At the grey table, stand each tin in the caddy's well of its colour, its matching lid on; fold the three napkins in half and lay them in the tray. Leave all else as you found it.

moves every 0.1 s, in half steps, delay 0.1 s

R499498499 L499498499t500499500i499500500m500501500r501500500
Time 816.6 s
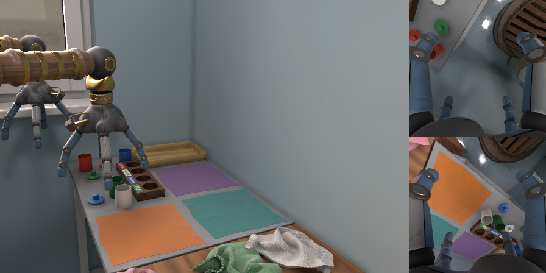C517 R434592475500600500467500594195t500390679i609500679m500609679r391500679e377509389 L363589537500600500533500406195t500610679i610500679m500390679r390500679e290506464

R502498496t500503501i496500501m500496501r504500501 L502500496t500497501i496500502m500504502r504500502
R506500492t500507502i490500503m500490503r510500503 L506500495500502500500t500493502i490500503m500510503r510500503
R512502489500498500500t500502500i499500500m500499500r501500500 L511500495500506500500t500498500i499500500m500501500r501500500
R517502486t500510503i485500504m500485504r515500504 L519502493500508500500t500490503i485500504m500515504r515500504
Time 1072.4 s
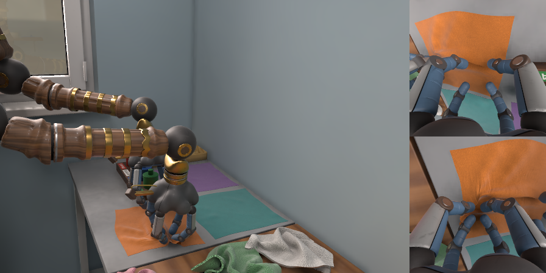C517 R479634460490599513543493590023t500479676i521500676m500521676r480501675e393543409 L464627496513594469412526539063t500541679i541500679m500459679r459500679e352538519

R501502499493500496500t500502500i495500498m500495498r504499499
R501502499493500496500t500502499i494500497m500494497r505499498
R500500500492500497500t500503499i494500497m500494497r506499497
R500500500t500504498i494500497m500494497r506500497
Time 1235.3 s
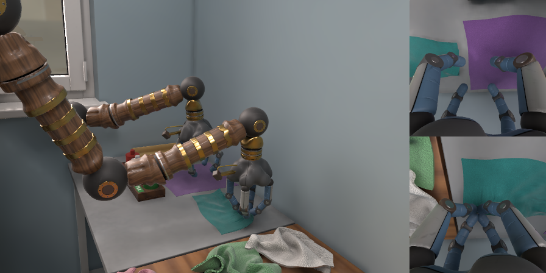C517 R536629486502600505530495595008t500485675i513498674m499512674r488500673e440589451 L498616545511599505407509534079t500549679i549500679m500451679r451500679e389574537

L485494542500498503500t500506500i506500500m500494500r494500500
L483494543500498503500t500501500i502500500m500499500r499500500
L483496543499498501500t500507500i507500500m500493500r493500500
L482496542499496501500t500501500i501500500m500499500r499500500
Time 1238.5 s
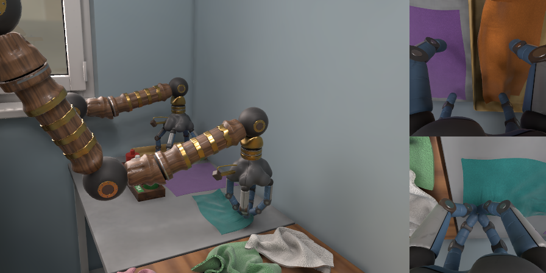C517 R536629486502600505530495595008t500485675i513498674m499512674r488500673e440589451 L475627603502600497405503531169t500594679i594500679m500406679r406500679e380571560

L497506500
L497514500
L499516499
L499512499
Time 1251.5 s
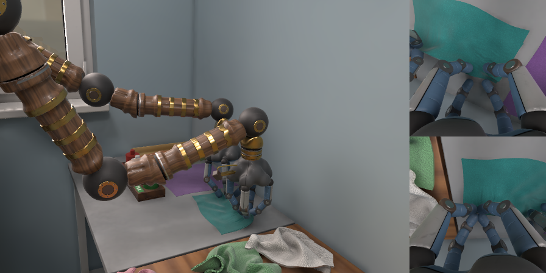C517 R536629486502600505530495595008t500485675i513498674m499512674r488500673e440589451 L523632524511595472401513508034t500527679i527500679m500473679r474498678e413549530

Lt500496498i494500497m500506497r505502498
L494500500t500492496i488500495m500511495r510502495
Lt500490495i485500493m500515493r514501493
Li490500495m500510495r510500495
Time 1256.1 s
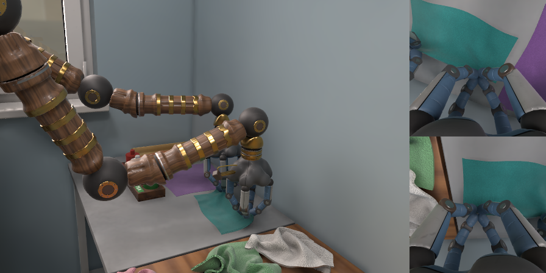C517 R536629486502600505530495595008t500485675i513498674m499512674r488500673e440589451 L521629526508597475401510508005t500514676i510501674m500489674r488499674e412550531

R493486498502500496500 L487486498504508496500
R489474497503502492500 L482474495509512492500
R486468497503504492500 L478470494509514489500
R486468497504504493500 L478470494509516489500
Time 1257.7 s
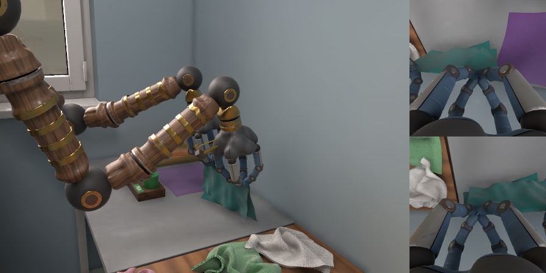C517 R530602488527595518521476595008t500485675i513498674m499512674r488500673e430594446 L507602525530595498408529525005t500513676i509501673m500489675r488499674e389576530

R489470532505482490500 L468470519503482494500
R488472539505482490500 L468474525503480494500
R489478544504482493500 L467480529504480496500t500495498m500507496
R489484546503482494500 L467482529504482496500
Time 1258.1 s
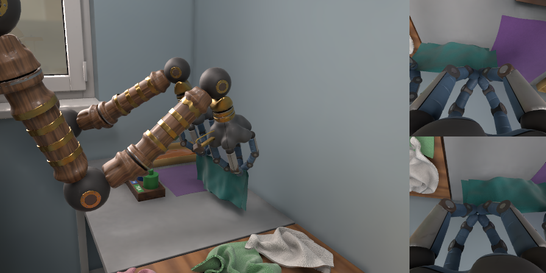C517 R528596496531592525507472596008t500485675i513498674m499512674r488500673e430594447 L501596530534594505406533512005t500514676i510501673m500489675r488499675e384580530

R492488541503486494500 L474490525503486497500
R494492528503490497500 L481494518503490500500i495499498m500508496
R494496514501494499500 L488496508501494501500t500495497r508501496
hold
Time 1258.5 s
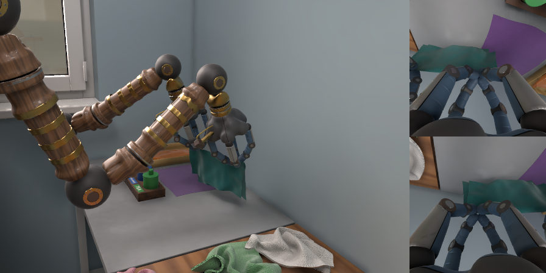C517 R527594504530591529497470595008t500485675i513498674m499512674r488500673e430594448 L496594535535593510406535504005t500513676i510501674m500488675r488499675e382581530

Lt500494497
Li494499497
hold
hold
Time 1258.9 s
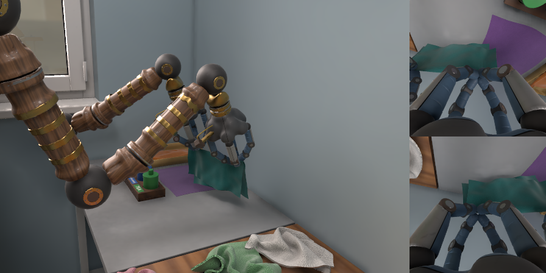C517 R527594504530591530496470595008t500485675i513498674m499512674r488500673e430594448 L496594535534593510406534503005t500513677i510501674m500488675r488499676e382581530

L499500501
hold
hold
hold
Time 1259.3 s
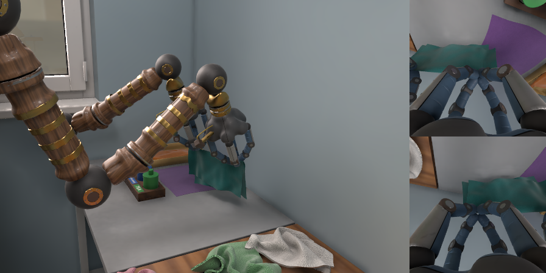C517 R527594504530591530496470595008t500485675i513498674m499512674r488500673e430594448 L496594535534593510406534503005t500513677i509501674m500488675r488499676e382581530

hold
hold
hold
hold
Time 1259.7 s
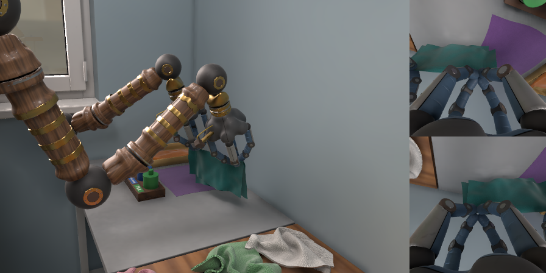C517 R527594504530591530496470595008t500485675i513498674m499512674r488500673e430594448 L496594535534593510406534503005t500513677i509501674m500488675r488499676e382581530

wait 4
R499496501
R497496508500498500500 L493498504500496500500
R492496518499494499500 L487496510499494499500
R491496531499490499500 L480496516497490497500
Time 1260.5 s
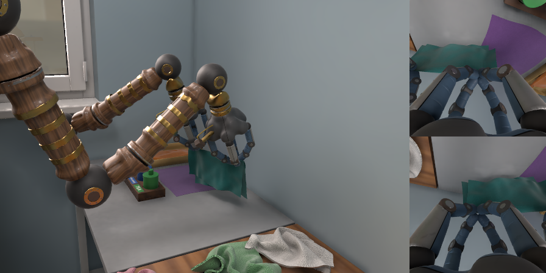C517 R526594506530591530495470595008t500485675i513498674m499512674r488500673e430593449 L495594536534593511406534502005t500513677i509501674m500488675r488499676e381582530

R489494541500486497500 L475496523497486497500
R487494545500484497500 L471494527500484497500
R489494546499484496500 L469494529499484499500
R487494548499484496500e505490526 L470496526497484497500
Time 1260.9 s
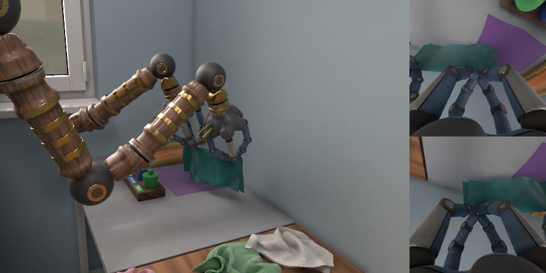C517 R524593515528590532484471594008t500485675i513498674m499512674r488500673e432592452 L490594541535593513407536491005t500513677i509501674m500488675r488499676e377584530

R486494549499484499500 L472496526497484497500
R486494549500484497500 L472494526499484499500
R486494546500484497500 L472494526499482499500m500509496
R485494545500484497500 L472496523500482497500
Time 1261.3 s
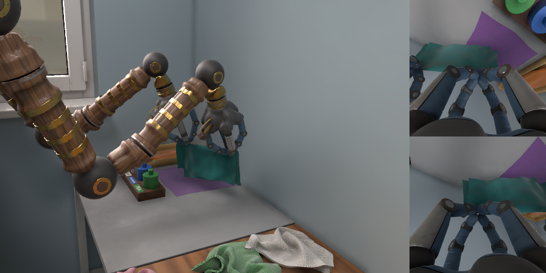C517 R522593526526590535472473592008t500485675i513498674m499512674r488500673e433590456 L484593547535592516410538479005t500513677i509501674m500488675r488499676e373587530

R486494546500482497500 L474496525500484497500m500509495
R484494548500482497500 L474496525499484499500r509501495
R484496548500484497500 L475496523499484499500
R483496546500484497500 L475496523500484497500
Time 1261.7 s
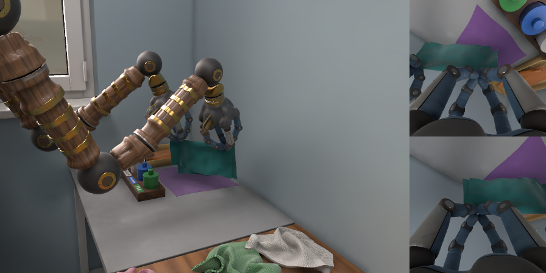C517 R519592535523590537461474588008t500485675i513498674m499512674r488500673e434589459 L480592552535592519414539468005t500513677i510501674m500489676r488499676e371588530

R483494546500484497500 L477496525500484497500
R485494545500484497500 L477498522500482497500
R485496545500484497500 L477496522500482497500
R483496543500484497500 L478496523499484499500
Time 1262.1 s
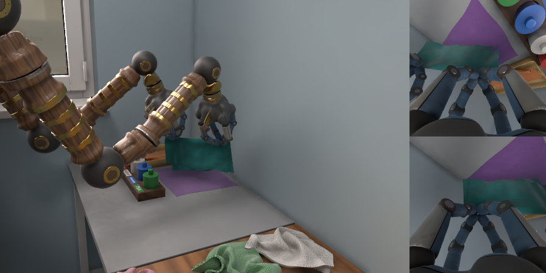C517 R516592547519590540448475582008t500485675i513498674m499512674r488500673e436586464 L474592558534591524420541456004t500513677i510501674m500489676r488500676e367590530

R482496545500482497500 L478498523499484499500
R485498545500482497500 L478498521500482497500
R485496545500482497500 L478496521500482497500
R482494545500480497500 L480498519500480497500
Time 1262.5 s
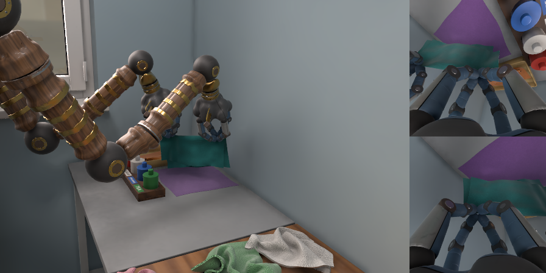C517 R513591556516590541438476575008t500485675i513498674m499512674r488500673e437584467 L470591563533591527427542447004t500513677i510501674m500489676r488500676e366591530

R483498543500480497500 L481498518499478496500
R483496543502480496500 L484496515497480497500
R483496543502478496500 L484496515499480499500
R483498543500478497500 L483498516500478497500
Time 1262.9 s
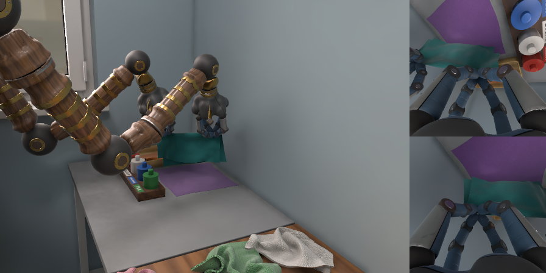C517 R509591568511589544425478563008t500485675i513498674m499512674r488500673e439580472 L466591568530590531438543434004t500513677i510501674m500489676r488500676e364591529

R483496543501478499500 L484498515499478496500
R480496543501478499500e506480527 L484496515497478497500
R482496545503480497500 L484498515497478497500
R480496543502480496500 L487498515499480496500
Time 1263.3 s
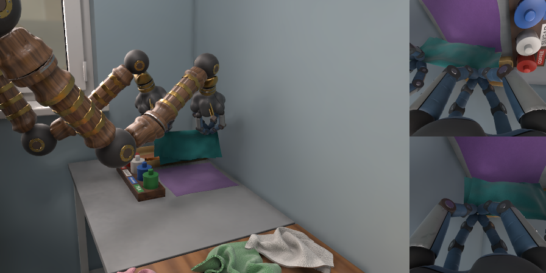C517 R505591578505589545415479549008t500485675i513498674m499512674r488500673e441576477 L462591572527590534452543424004t500513677i510501674m500489676r488500676e364592529

R480496543500480497500 L487498515500482497500
R480496543501482499500 L485498517499482499500
R479496542501484499500 L485498519497484497500
R479496542503486497500 L485496519497486497500
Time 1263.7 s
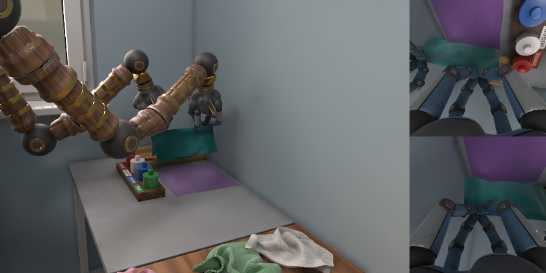C517 R501590588499589546409481536008t500485675i513498674m499512674r488500673e443571482 L460591576524590536464543417004t500513677i510501674m500489676r488500676e364592529

R477498543503488497500 L485498519499488499500
R475498543501490499500 L485498522499490499500
R475498543501492499500 L484498526497492497500
R477496543501494499500 L484498529
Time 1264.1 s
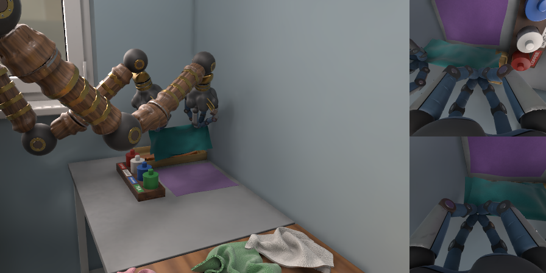C517 R496590598496589546406482527008t500485675i513498674m499512674r488500673e443567487 L457590581522590537472542414004t500513677i510501674m500489676r488500676e363592530

R476500545500498500500 L482500531499498499500
R472506549 L478508538497498500500
R472516549499500501500 L476516545497498503500
R482522533 L482522533496500504500
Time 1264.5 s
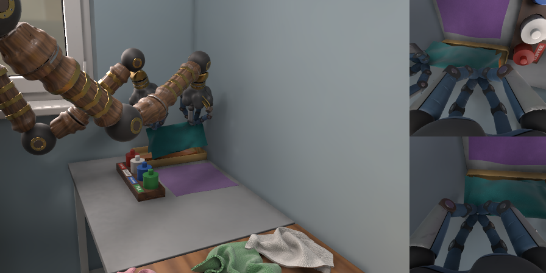C517 R490592609495589546405481526008t500485675i513498674m499512674r488500673e442562493 L452592589522591535474540412004t500513677i510501674m500489676r488500676e361592532

R490522515501500501500 L491524517494500505500
R494520503 L497520506496500507500
R499514499 L499514499497500506500
L500506497497500503500
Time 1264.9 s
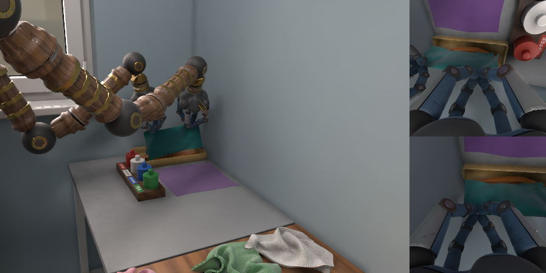C517 R488597613494589545405480526008t500485675i513498674m499512674r488500673e442562494 L450597593517593532472535411004t500513677i510501674m500489676r488500676e361592534

R499500496
hold
hold
hold
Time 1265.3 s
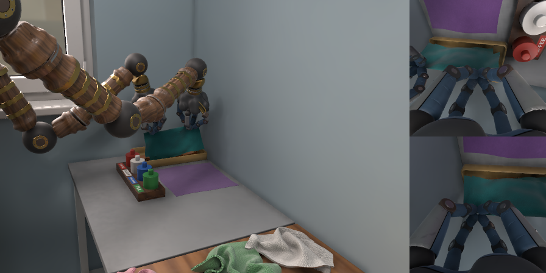C517 R488598613494589546405481526008t500485675i513498674m499512674r488500673e441562493 L450598593517594531472534410004t500513677i510501674m500489676r488500676e362592534

hold
R500498497 L500498497
L502498496
R499498496
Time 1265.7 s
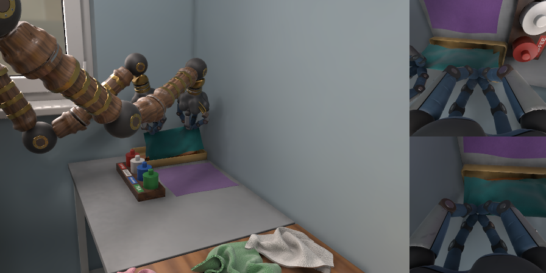C517 R488598613494589546405481526008t500485675i513498674m499512674r488500673e442562493 L451598593517594531472534410004t500513677i510501674m500489676r488500676e362592534

R499498496
hold
hold
hold
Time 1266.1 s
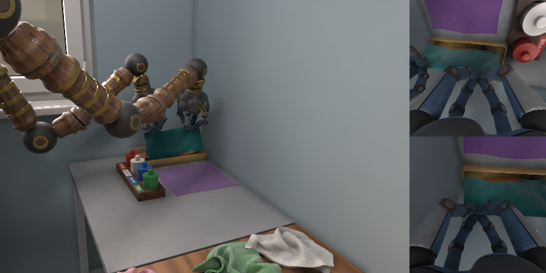C517 R488598613494589546405480526008t500485675i513498674m499512674r488500673e441562493 L451598593517594531472534410004t500513677i510501674m500489676r488500676e362591534

hold
hold
hold
hold
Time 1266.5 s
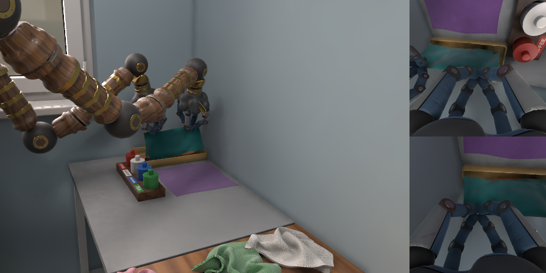C517 R488598613494589546405480526008t500485675i513498674m499512674r488500673e442562493 L451598593517594531472534410004t500513677i510501674m500489676r488500676e362591534

hold
R499498499 L497500500
R497500503 L494502503499500501500
R494502505 L493502507
R493504507499498501500 L493502510500498503500
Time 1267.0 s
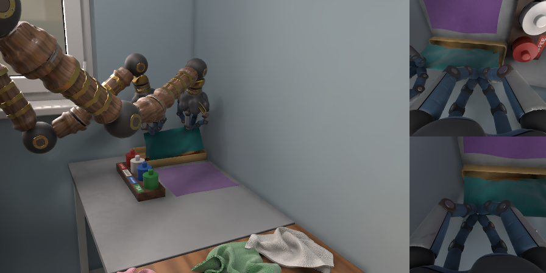C517 R488598614494589546405480526008t500485675i513498674m499512674r488500673e441562494 L450598593516594530472533410004t500513677i510501674m500489676r488500676e362591534

R493504510 L493504513500498503500
R493504510 L491504514498500504500
R493504510 L490504515
R491502511501500501500 L490504515500500503500
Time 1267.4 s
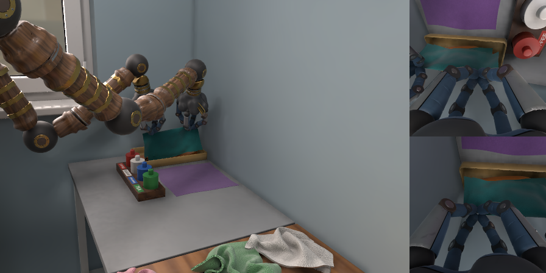C517 R486600616493589545405480525008t500485675i513498674m499512674r488500673e441560496 L448600597514595529472532410004t500513677i510501674m500489676r488500676e362591536

R490502512 L490504515500500503500
R490504515 L491504517501498504500
R491502514503500500500 L491504517501498504500
R493502510 L491502514500500503500
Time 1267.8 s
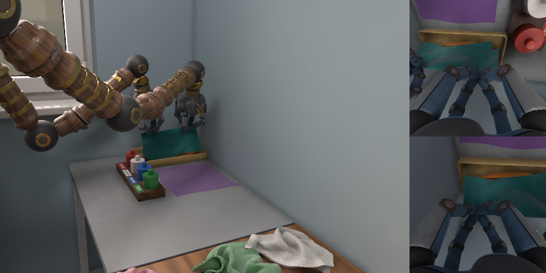C517 R485601620492589545405479525008t500485675i513498674m499512674r488500673e441558497 L446601601511595530471531409004t500513677i510501674m500489676r488500676e362591537

R496504504 L494504505
R497504500 L497506500
R500506494 L502506493
R502506490 L505506487500500500500
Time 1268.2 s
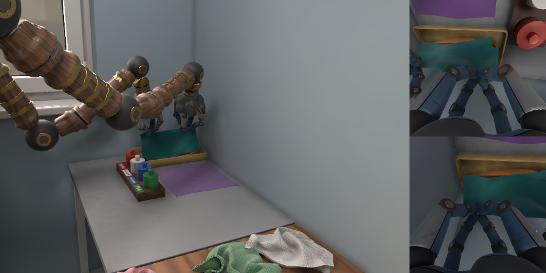C517 R484602621492588546405479525008t500485675i513498674m499512674r488500673e441558497 L445603603510595529471531409004t500513677i510501674m500489676r488500676e362591537

R505508487 L508506485
R505508485499500499500 L508506482499500499500
R505506485 L506506483
R503502489 L505502487
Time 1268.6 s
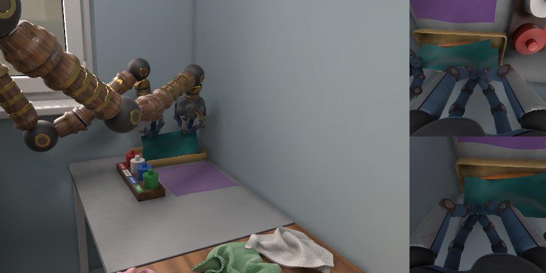C517 R485604619493589545405480525008t500485675i513498674m499512674r488500673e441560496 L447605599510595528471530409004t500513677i510501674m500489676r488500676e361591536

R502500493 L503500492
hold
hold
hold
